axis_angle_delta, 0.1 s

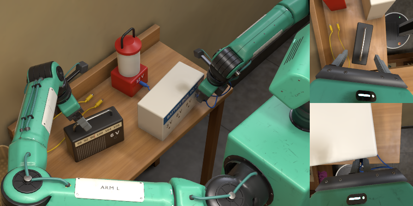R 465 -154 48, 32 6 -95, 17 -99 0, 11. L 596 234 168, -8 -33 -94, -97 23 0, 85. Base. Camera -211 737 1311, 46 -46 -76, -70 -71 1

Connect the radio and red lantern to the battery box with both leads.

right position: 0.0 -0.1 -0.1; rotation: -0.44 0.90 0.01 0.1; gripper: 2.2
left position: 0.0 0.0 0.0
base: 0.0 0.0 0.0
